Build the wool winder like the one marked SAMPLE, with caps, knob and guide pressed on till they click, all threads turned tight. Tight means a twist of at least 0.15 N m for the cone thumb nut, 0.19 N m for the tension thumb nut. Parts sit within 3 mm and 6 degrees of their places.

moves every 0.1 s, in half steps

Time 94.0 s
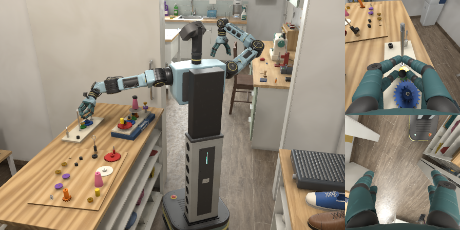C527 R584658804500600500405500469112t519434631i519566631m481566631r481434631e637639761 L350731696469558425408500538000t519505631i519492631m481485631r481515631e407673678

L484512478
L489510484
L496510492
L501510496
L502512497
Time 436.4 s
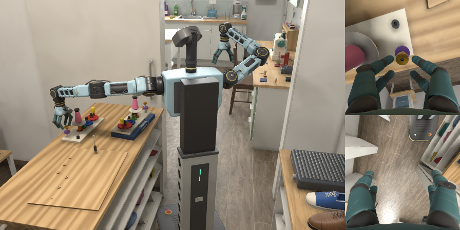C527 R582658757500600500403500476112t519434631i519566631m481566631r481434631e631638710 L328733666500600500461500408035t518526631i519475631m481474631r481525631e396663634

L500498473500350500500
L506498475502350501500
L509498477502358501500
L509498484500398500500
L507498490500444500500
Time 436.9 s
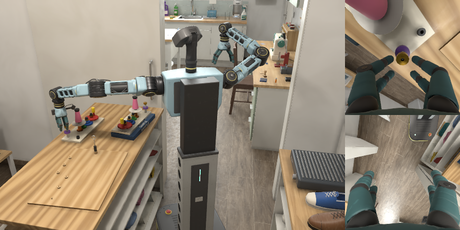C527 R582658757500600500403500476112t519434631i519566631m481566631r481434631e631638710 L328733661499600500557500418035t518526631i519475631m481474631r481525631e397660631

hold
hold
hold
hold
L501496498t500490500i500510500m500510500r500490500
Lt500497500i500506499m500505499r500495499
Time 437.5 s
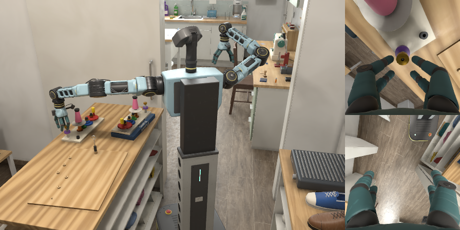C527 R582658757500600500403500476112t519434631i519566631m481566631r481434631e631638710 L328733661499600500565500424032t518524631i519476631m481476631r481524631e397660630

Lt500497500i500504500m500504500r500497500
L501498498t500496500i500505500m500505500r500496500
Lt500496500m500504500
Lt500496500i500504500m500504500
Lt500497499i500505498m500504499r500497499
L501498498500508500500t500492497i500514495m500511496r500489496
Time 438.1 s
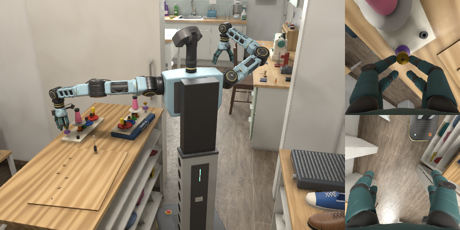C527 R582658757500600500403500476112t519434631i519566631m481566631r481434631e631638710 L328733661499600500565500424021t518519631i519481631m481484631r481516631e397660631

L499498504500548500500t500486494i500522490m500519491r500482491
L496498512500594500500i500523490m500518492r500482492
L497498518500628500500t500485494i500524489m500513494r500487494
L499498522500644500500t500486495r500490496
L505498521500648500500
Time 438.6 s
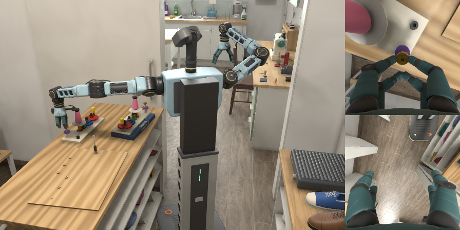C527 R582658757500600500403500476112t519434631i519566631m481566631r481434631e631638710 L327733664500600500507500400018t519517630i519483631m481495627r481506627e396662633

L510496520500650500500
L514496518500650500500
L518496516500650500500
L522496511500650500500
L524496505500650500500
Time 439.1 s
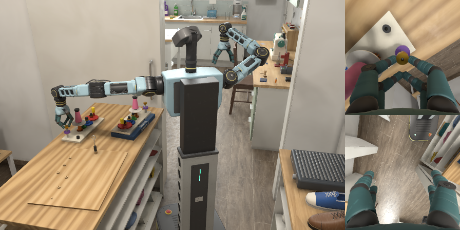C527 R582658757500600500403500476112t519434631i519566631m481566631r481434631e631638710 L329733668500600500422501438018t519517630i519483631m481495627r481506627e396662633

L524496501500650500500
L525496496500652500500
L524496488500652500500
L522498484502650501500
L518496479502650501500e506488472
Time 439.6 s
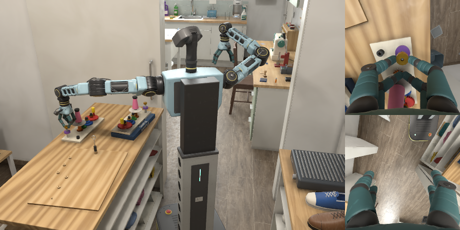C527 R582658757500600500403500476112t519434631i519566631m481566631r481434631e631638710 L335733668501600500413501550018t518517630i519482631m481495627r481506627e397658629

L515496476500650500500e508490476
L511498476500650500500
L506498472500650500500
L500498473502650501500
L496498472502650501500
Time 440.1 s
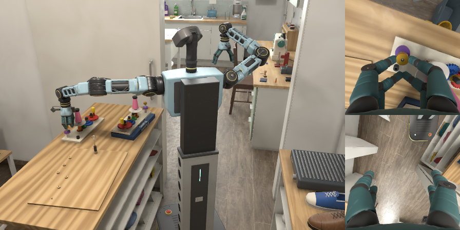C527 R582658757500600500403500476112t519434631i519566631m481566631r481434631e631638710 L337733664501600500504500600018t518517630i519483631m481495627r481506627e398656625

L489496474500650503500
L485496477499650502500
L481496481500650500500
L479498485500650500500
L477498491502650501500
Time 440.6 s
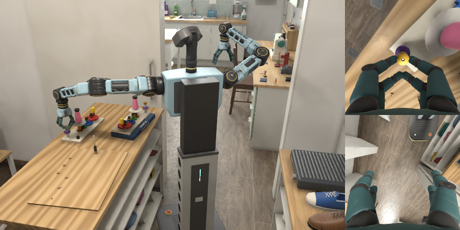C527 R582658757500600500403500476112t519434631i519566631m481566631r481434631e631638710 L334733660501600499590500543018t518518631i519483631m481495627r481506627e398656625

L479496495502642501500
L484496498502602501500
L491496498500556500500
L498496499
hold
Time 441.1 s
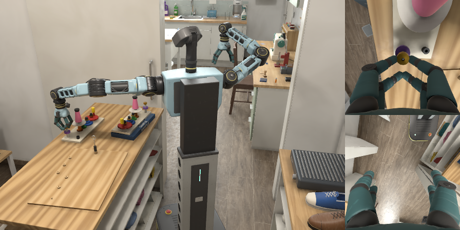C527 R582658757500600500403500476112t519434631i519566631m481566631r481434631e631638710 L331733659500600500598500478018t519518631i519484631m481495627r481506627e398658627

hold
hold
Lt500492498i500512496m500505498r500495498
L503498500502498501500t500499500i500499500m500499500r500499500
Lt500502500i500498500m500498500r500502500
L504498498500492500500t500504500i500496500m500496500r500504500
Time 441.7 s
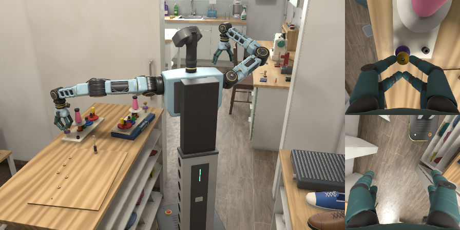C527 R582658757500600500403500476112t519434631i519566631m481566631r481434631e631638710 L331733659500600500598500479022t519520631i519481631m481492627r481507627e398658627

L510500500500452500500t500508500i500493500m500488502r500512502
L517500500500406500500t500508500i500493500m500486503r500514503e503498485
L523498502500372500500t500503500i500495500m500486503r500513503e506494482
L525496503500356500500r500509502
L524498508500352500500m500494501r500506501
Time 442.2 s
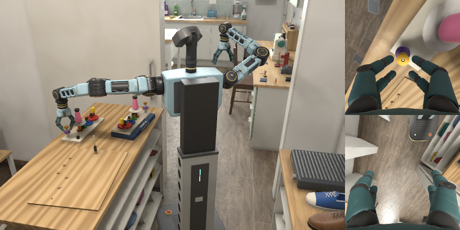C527 R582658757500600500403500476112t519434631i519566631m481566631r481434631e631638710 L334733660500600500587500550035t519526631i519475631m481477630r481522630e398657625

L519498514500350500500
L514498518500350500500
L512498521500350500500
L506498522500348500500
L502498521500348500500
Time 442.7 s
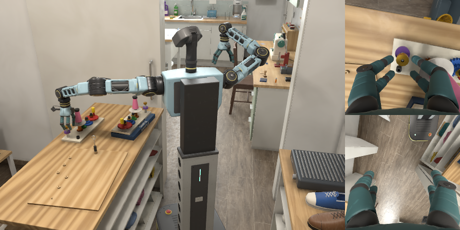C527 R582658757500600500403500476112t519434631i519566631m481566631r481434631e631638710 L336733664501600500496500600035t519526631i519474631m481475631r481525631e398656625

L497498520500348500500
L493498520500350500500
L488500516500350500500
L483498513500350500500
L481498509500350500500
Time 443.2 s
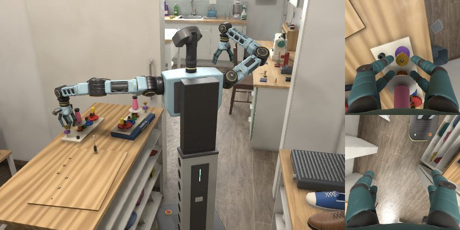C527 R582658757500600500403500476112t519434631i519566631m481566631r481434631e631638710 L334733668501600500415501553035t519526631i519474631m481475631r481525631e397658629

L479498505499350502500
L478498499499350502500
L479498495500350500500
L481498489500350500500
L483500485500350500500
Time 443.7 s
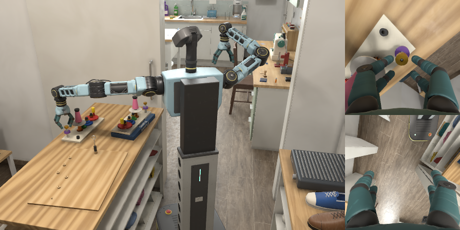C527 R582658757500600500403500476112t519434631i519566631m481566631r481434631e631638710 L329733668500600500420501440035t519526631i519474631m481475631r481525631e396662634

L487498481499350502500
L491498478499350502500
L498498476500350500500
L501498476500350500500
L506498475500350500500
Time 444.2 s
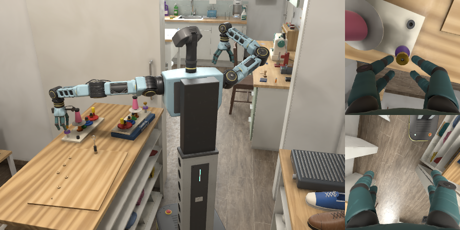C527 R582658757500600500403500476112t519434631i519566631m481566631r481434631e631638710 L327733663500600500516500401035t519526631i519474631m481475631r481525631e396662634

L509498477500356500500
L510496483500398500500
L507496490500444500500e501496488
Le502502494
hold
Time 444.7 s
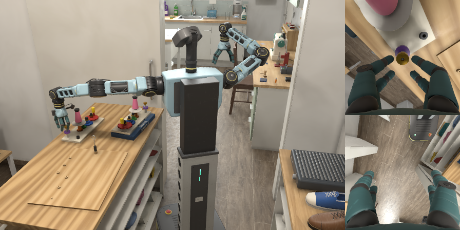C527 R582658757500600500403500476112t519434631i519566631m481566631r481434631e631638710 L328733661500600500566500425035t519526631i519474631m481475631r481525631e397660631

hold
hold
hold
L502500497t500495500i500505500m500509500r500491500
L502500497502498501500
Lt500495500i500505500m500504500r500496500
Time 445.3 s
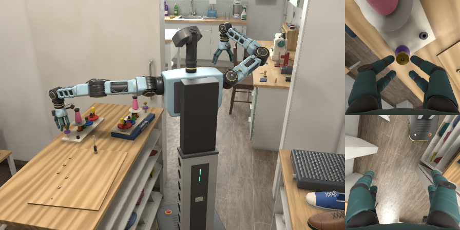C527 R582658757500600500403500476112t519434631i519566631m481566631r481434631e631638710 L328733661500600500566500425029t519522631i519477631m481480631r481520631e397660631

L501498498499500502500t500495500i500505500m500504500r500496500
Lt500495500i500505500
L501498498500500500500t500499500i500502500m500502500r500498500
Lt500494498i500510497m500509497r500491497
L503498500500508500500t500488495i500519492m500517493r500483493
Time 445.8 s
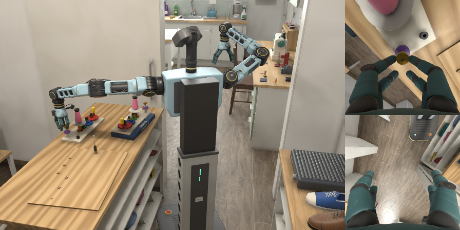C527 R582658757500600500403500476112t519434631i519566631m481566631r481434631e631638710 L328733661500600500566500425022t519519631i519481631m481485630r481515630e397660631

L498498506500550500500t500485494i500523490m500520491r500480491
L496498512500596500500
L496498519500628500500t500485494i500523490m500512494r500488494
L499498522500642500500
L505498521500648500500
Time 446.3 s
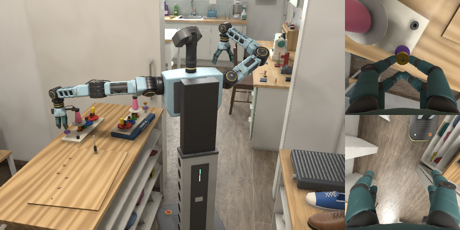C527 R582658757500600500403500476112t519434631i519566631m481566631r481434631e631638710 L327734664500600500509500400018t519517630i519482631m481494627r481506627e396662633

L509496522502650501500
L514496518500650500500
L518496516500650500500
L522496511500652500500
L524496505500652500500
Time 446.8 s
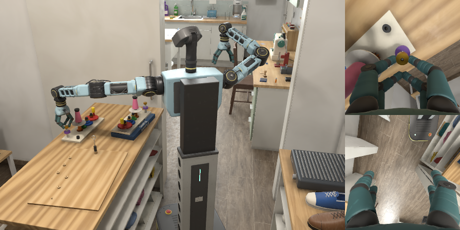C527 R582658757500600500403500476112t519434631i519566631m481566631r481434631e631638710 L329734668500600500416500445018t519517630i519482631m481494627r481506627e396662634

L524496501500650500500
L526496495500650500500
L526496489500650500500e505484474
L523496485500650500500
L520496480500650500500
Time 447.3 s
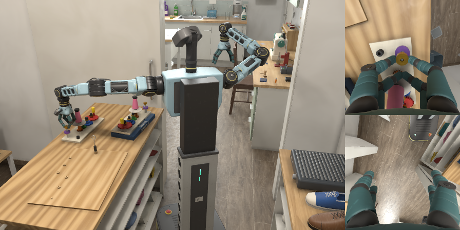C527 R582658757500600500403500476112t519434631i519566631m481566631r481434631e631638710 L334734668501600500413501549018t519516630i519482631m481494627r481506627e397659629

L517498477500650500500
L512496474500650500500
L507496473500650500500
L501496471500650500500
L496496472500650500500
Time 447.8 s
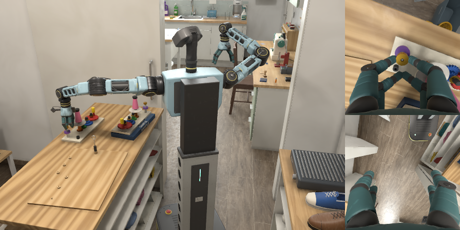C527 R582658757500600500403500476112t519434631i519566631m481566631r481434631e631638710 L337734664501600499502501600018t519517630i519482631m481494627r481506627e398656625

L490496473502650501500
L486496475502650501500
L481496479502650501500
L479496485502650501500
L476496489500650500500
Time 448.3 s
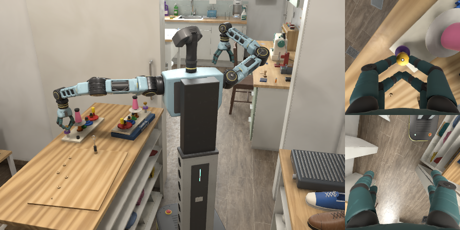C527 R582658757500600500403500476112t519434631i519566631m481566631r481434631e631638710 L334734660500600500590500544018t519517630i519483631m481494627r481506627e398656625

L478496493500642500500
L482496497502602501500
L491496498
hold
hold
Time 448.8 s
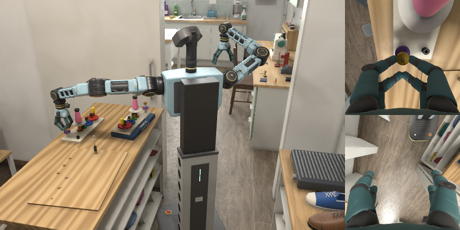C527 R582658757500600500403500476112t519434631i519566631m481566631r481434631e631638710 L331734659500600500598500480018t519518630i519483631m481494627r481506627e398658627

hold
L501496498499500502500
hold
hold
hold
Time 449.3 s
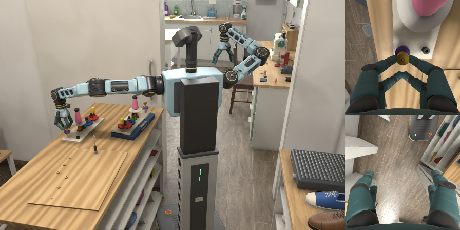C527 R582658757500600500403500476112t519434631i519566631m481566631r481434631e631638710 L331734659499600499598500479019t519518631i519483631m481494627r481506627e398658627

L501498498t500492498i500512496m500506498r500494498
Lt500500501i500499500m500499500r500499500
Lt500502500i500498500m500498500r500502500
L503498500501490498500t500504500i500496500m500496500r500504500
L510500500500450500500t500508499i500492499m500488501r500512501e502504491
L517500500500406500500t500508500i500493500m500486503r500514503
L523498502502372501500t500504500i500495500m500487503r500514503
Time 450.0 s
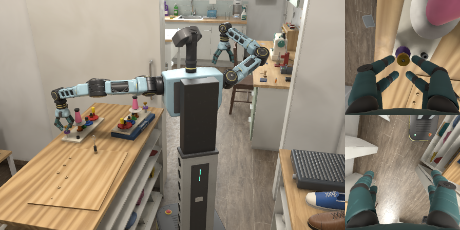C527 R582658757500600500403500476112t519434631i519566631m481566631r481434631e631638710 L332734660500600499599500511035t519527631i519475631m481482629r481517629e398658626

L525496503502356501500t499500500m500491502r500510502
L524498508500350500500t500498500m500494501
L521498513500350500500t500499500
L514498518500350500500
L512498521500350500500
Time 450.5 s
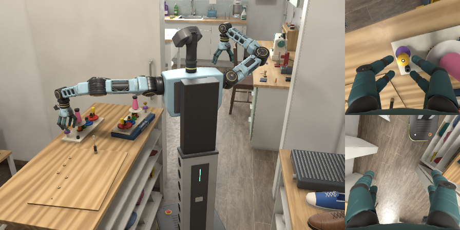C527 R582658757500600500403500476112t519434631i519566631m481566631r481434631e631638710 L336734662500600499538501593035t519526631i519475631m481475631r481524630e399655624

L506498522500350500500
L502498521500350500500
L495498521500350500500
L491498518500350500500
L488498516500350500500
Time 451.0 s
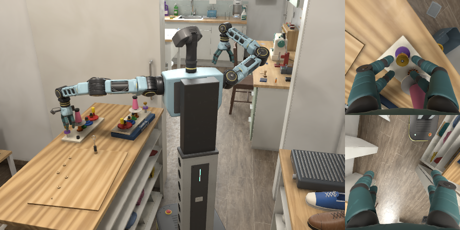C527 R582658757500600500403500476112t519434631i519566631m481566631r481434631e631638710 L335734667501600500436501577035t519526631i519474631m481475631r481525630e398657628

L485498514499350502500
L481500509499350502500
L479498505500350500500
L478498499502350501500
L479498495502350501500
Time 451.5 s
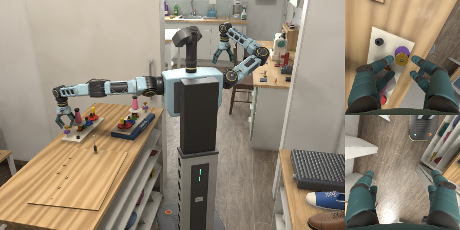C527 R582658757500600500403500476112t519434631i519566631m481566631r481434631e631638710 L331734668501600501402501479035t519526631i519474631m481475631r481525630e396661632

L481498489499350502500
L485498484500350500500
L487498481500350500500
L491498478500350500500
L495498476500350500500
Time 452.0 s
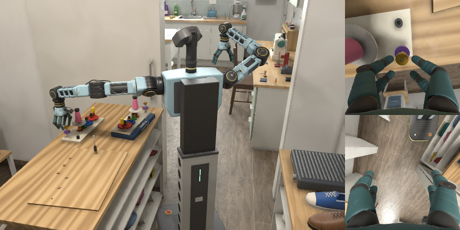C527 R582658757500600500403500476112t519434631i519566631m481566631r481434631e631638710 L328734666500600501463501407035t519526631i519474631m481475631r481525630e396663634

L501498476500358500500
L503498482500398500500
L504498488500444500500
L504498495
hold
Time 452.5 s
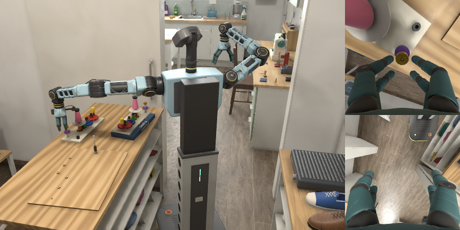C527 R582658757500600500403500476112t519434631i519566631m481566631r481434631e631638710 L327734662500600500528500404035t519526631i519474631m481475631r481525630e396661633

hold
hold
Lt500490500i500510500m500509500r500491500
L503496500499498502500t500496499i500506499m500505499r500495499
Lt500497500i500504500m500503500r500497500
L503496500500500500500t500496500i500505500m500504500r500496500
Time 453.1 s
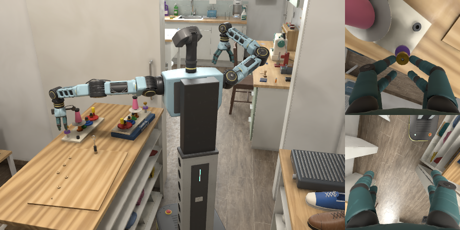C527 R582658757500600500403500476112t519434631i519566631m481566631r481434631e631638710 L327734663499600500529500404024t519521631i519480631m481480630r481520630e396661633

Lt500496501m500503501r500497501
L501498498500500500500t500496500
L503498500500500500500t500497499i500505499m500503500r500498500
L503500500500508500500t500492497i500513495m500510496r500490496
L502500507500546500500t500486494i500521491m500518492r500482492
